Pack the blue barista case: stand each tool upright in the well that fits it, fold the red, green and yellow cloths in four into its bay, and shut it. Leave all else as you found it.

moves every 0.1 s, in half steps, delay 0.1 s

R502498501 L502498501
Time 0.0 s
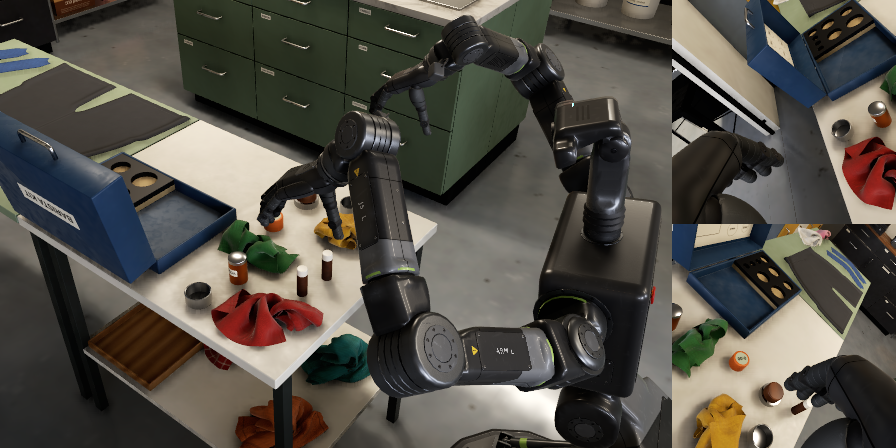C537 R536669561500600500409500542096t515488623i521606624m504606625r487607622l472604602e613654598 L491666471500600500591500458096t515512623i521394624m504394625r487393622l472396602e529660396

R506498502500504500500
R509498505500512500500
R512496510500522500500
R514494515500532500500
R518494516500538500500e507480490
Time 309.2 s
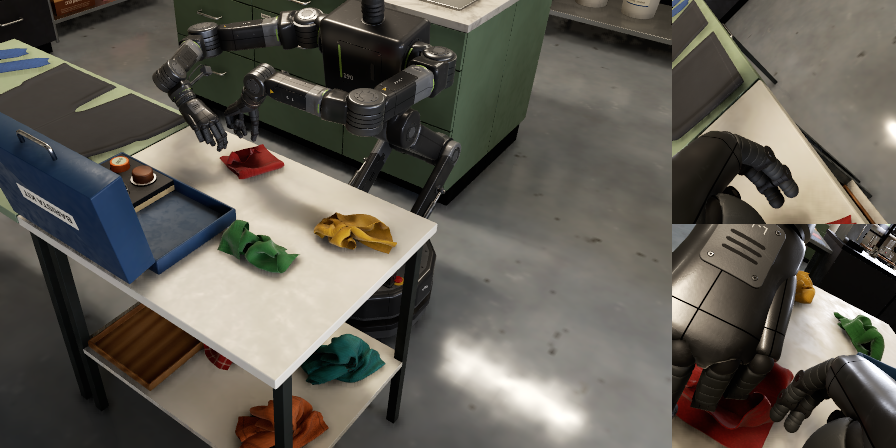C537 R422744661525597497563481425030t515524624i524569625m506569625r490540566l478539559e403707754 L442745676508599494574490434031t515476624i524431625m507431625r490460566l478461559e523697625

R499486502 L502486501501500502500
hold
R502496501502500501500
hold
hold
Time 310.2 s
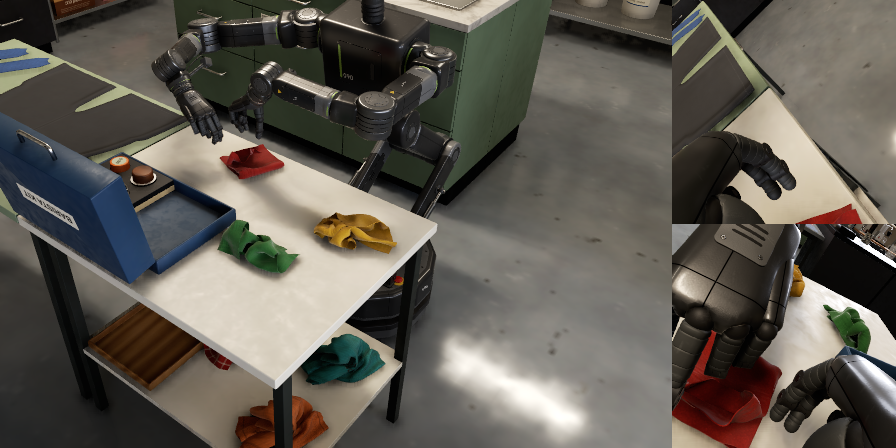C537 R418739662521598497559485421030t515524624i524569625m506569625r490540566l478539559e403705756 L445739671502600498573497432048t515484625i524422625m507422625r490460566l478461559e528697621

R485482510500514506500 L542486450503504503500
R487486509501512504500 L542494450
R487488509501510504500 L542498448500502500500
R487490509503510505500 L545498446500502500500
R487490509503512505500e500486513 L545498446
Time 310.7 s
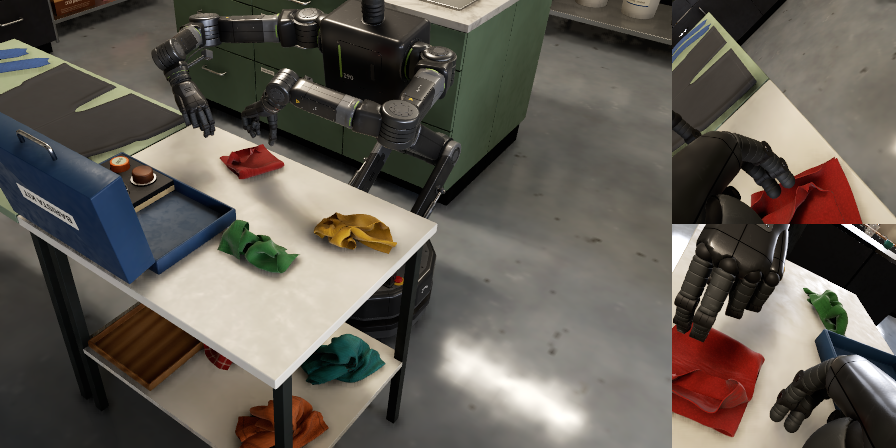C537 R413735665516599496550488414030t515524624i524569625m506569625r490540566l478539559e403702761 L456737658500600500571500430050t515486624i524421625m507421625r490460566l478461559e542698613

R490490507501512504500 L543498446500502500500
R490488507501512504500 L542498450500504500500
R491492508501508504500 L535498460e534500489
R492492506501506504500 L525498470
L513498483
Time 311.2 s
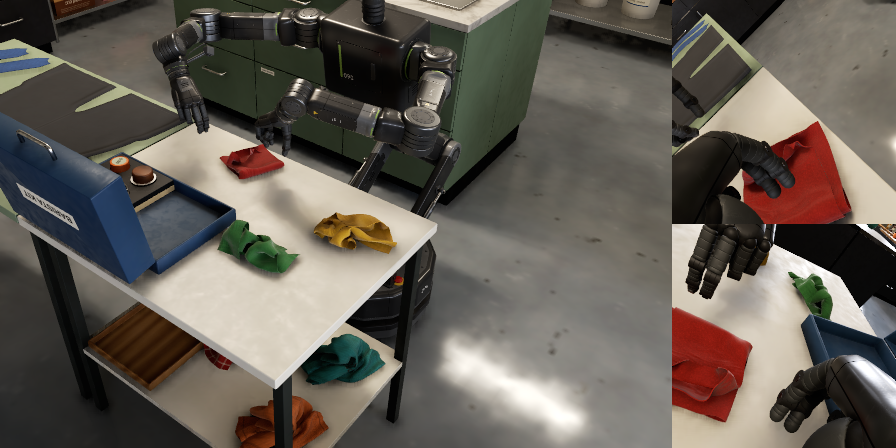C537 R410733666512599496542491410030t515524624i524569625m506569625r490540566l478539559e403699764 L465737646499600500570501429050t515486624i524421625m507421625r490460566l478461559e554700609

R502494501500502500500
hold
hold
hold
R513502498499498502500t500505500i500496500m500495500
R524508495499494502500t500511500i500490500m500489500
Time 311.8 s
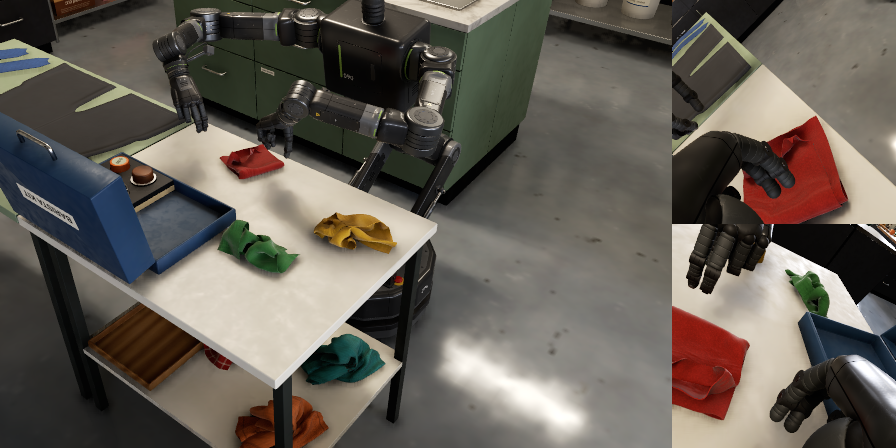C537 R410733667512599496541491409030t515524624i524569625m506569625r490540566l478539559e403699765 L466737645500600500570501428050t515486624i524421625m507421625r490460566l478461559e556700608

R540514491497490503500t500506500i500494500m500495500
R548516487496488505500t501506499m500498499r500500499
R552520486496488505500t501500500i500499500m500498500r500501500
R554520486497488503500t500502500i500496500m500497500r500501500
R554520486497488503500t500499500i500500501m500501500
